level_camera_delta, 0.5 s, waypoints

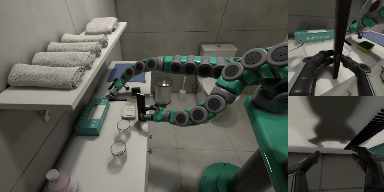R -273 628 810, -75 66 -5, 10 4 -99, 76, tips 0 -48 145, 12 45 146, -12 46 146. L -28 578 562, -82 28 50, 52 -2 85, 10, tips 0 14 146, 12 -13 147, -12 -12 147. Camera 656, -2 64 77, 100 4 0

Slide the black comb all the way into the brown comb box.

R566503480504500473501t500500500i500502501m500500500 L500501500500500500490t500494497i500506498m500505498
